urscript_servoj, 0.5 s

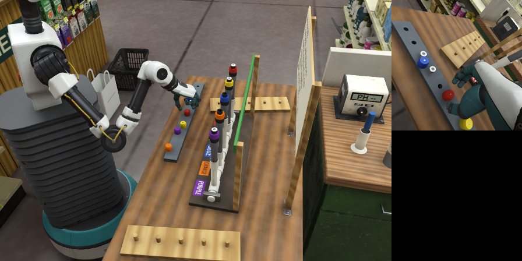R joints 26 29 124 23 -105 23, 488 -338 61, 0 0 -100, 98 -18 0, 40, tips 15 19 124, 24 75 126, 6 74 125, -10 40 66, -21 39 59. Torso joints 267. Base. Camera 31 -1376 906, 33 68 -65, 89 -46 -3
servoj([0.4515, 0.5110, 2.1638, 0.3938, -1.8331, 0.4059])
rq_move(148)
set_thumb([0.015, 0.019, 0.124])
set_index([0.024, 0.075, 0.126])
set_middle([0.006, 0.074, 0.125])
set_ring([-0.010, 0.040, 0.066])
set_little([-0.021, 0.039, 0.059])
set_torso([0.267])
set_base([0.000, 0.000, 0.0000])

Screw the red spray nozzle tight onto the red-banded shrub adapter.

servoj([0.4408, 0.5056, 2.1544, 0.3849, -1.8159, 0.4000])
rq_move(169)
set_thumb([0.015, 0.024, 0.124])
set_index([0.024, 0.068, 0.126])
set_middle([0.006, 0.069, 0.125])
set_little([-0.022, 0.039, 0.059])
set_base([0.000, 0.000, 0.0001])
